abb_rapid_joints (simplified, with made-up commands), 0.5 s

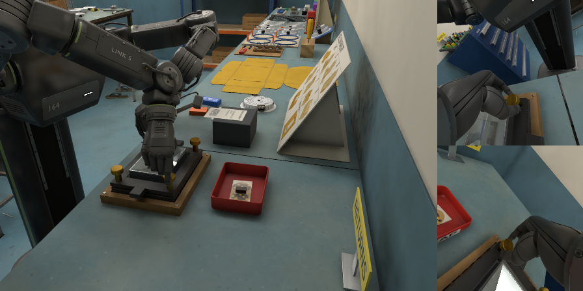R joints 125 12 -134 97 94 -79 133, 540 -121 75, 1 0 -100, 50 -86 0, 11, tips 13 24 104, 12 56 105, 6 38 53, -8 36 47, -18 35 43. L joints 102 31 -102 106 133 -66 -71, 381 17 75, 0 0 -100, 70 72 0, 11, tips 13 -23 104, 12 -56 105, 6 -37 53, -8 -36 47, -18 -35 43. Torso joints 560. Base. Camera 929 -600 473, -43 77 -47, 87 49 -1
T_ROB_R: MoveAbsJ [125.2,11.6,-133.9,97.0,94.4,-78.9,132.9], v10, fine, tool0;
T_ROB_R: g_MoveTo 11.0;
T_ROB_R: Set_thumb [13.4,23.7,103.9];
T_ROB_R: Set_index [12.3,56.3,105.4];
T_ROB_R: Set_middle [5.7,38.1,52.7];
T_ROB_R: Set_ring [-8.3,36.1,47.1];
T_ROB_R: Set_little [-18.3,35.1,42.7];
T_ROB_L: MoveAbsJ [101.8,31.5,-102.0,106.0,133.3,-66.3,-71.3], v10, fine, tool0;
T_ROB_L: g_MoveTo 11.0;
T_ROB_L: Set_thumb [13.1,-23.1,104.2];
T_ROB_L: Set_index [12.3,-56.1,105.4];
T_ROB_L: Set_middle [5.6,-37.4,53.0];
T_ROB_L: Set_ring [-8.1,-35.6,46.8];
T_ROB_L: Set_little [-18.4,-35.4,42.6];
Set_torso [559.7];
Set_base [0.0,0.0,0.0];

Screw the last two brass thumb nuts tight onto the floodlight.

T_ROB_R: MoveAbsJ [127.5,18.6,-134.2,106.7,81.8,-67.9,118.6], v80, fine, tool0;
T_ROB_R: g_MoveTo 14.9;
T_ROB_R: Set_thumb [13.5,21.3,103.9];
T_ROB_R: Set_index [12.0,59.3,105.7];
T_ROB_R: Set_middle [5.7,38.2,52.7];
T_ROB_R: Set_ring [-8.4,35.6,46.7];
T_ROB_R: Set_little [-18.3,34.0,42.7];
T_ROB_L: MoveAbsJ [108.2,36.9,-108.6,115.7,126.3,-48.7,-46.3], v80, fine, tool0;
T_ROB_L: g_MoveTo 15.0;
T_ROB_L: Set_thumb [13.4,-20.6,104.3];
T_ROB_L: Set_index [12.4,-58.7,105.8];
T_ROB_L: Set_middle [5.6,-36.9,53.3];
T_ROB_L: Set_ring [-8.2,-35.3,47.0];
T_ROB_L: Set_little [-18.2,-35.4,42.6];
Set_base [0.1,0.0,0.0];
